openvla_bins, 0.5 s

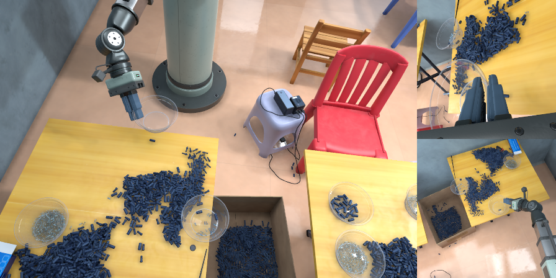R -217 -71 841, 29 94 20, -92 22 32, 10. Camera 1377, 7 -53 -84

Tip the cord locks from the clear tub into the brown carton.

36 162 111 126 156 155 22
